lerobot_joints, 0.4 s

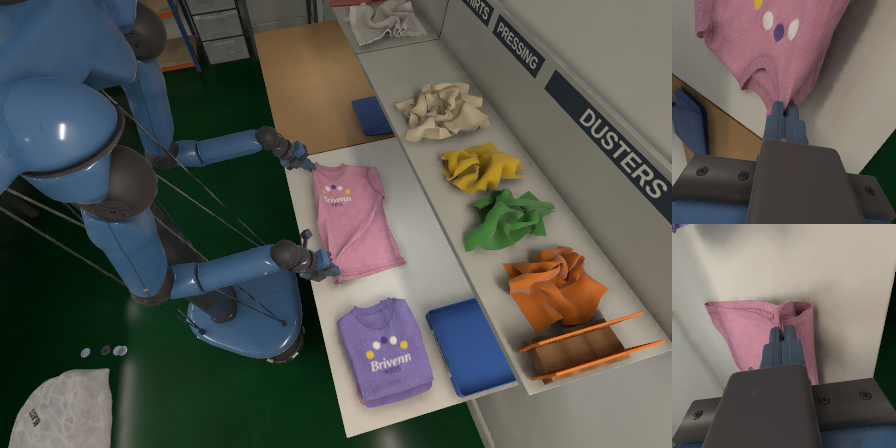R joints -3 -25 115 -3 -56 93, 406 -204 59, 56 0 -83, -83 -2 -56, 4. L joints 1 -24 116 1 -57 -88, 415 221 70, 58 0 -82, -82 -5 -57, 4. Torso joints 760. Base. Camera 348 -592 1002, 9 50 -86, 97 -23 -3
{"right_j1.pos": -3.4, "right_j2.pos": -24.6, "right_j3.pos": 114.9, "right_j4.pos": -2.5, "right_j5.pos": -56.1, "right_j6.pos": 92.9, "right_grip.pos": 4, "left_j1.pos": 1.2, "left_j2.pos": -23.8, "left_j3.pos": 116.0, "left_j4.pos": 0.6, "left_j5.pos": -57.1, "left_j6.pos": -88.4, "left_grip.pos": 4, "t1.pos": 760.4, "forward.pos": 0.0, "left.pos": 0.0, "turn_left.pos": 0.0}

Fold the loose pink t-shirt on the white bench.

{"right_j1.pos": -3.9, "right_j2.pos": -29.2, "right_j3.pos": 111.9, "right_j4.pos": -3.1, "right_j5.pos": -47.2, "right_j6.pos": 94.6, "right_grip.pos": 0, "left_j1.pos": 0.9, "left_j2.pos": -27.7, "left_j3.pos": 111.5, "left_j4.pos": 0.2, "left_j5.pos": -47.9, "left_j6.pos": -89.1, "left_grip.pos": 6, "t1.pos": 760.4, "forward.pos": 0.1, "left.pos": 0.0, "turn_left.pos": 0.0}
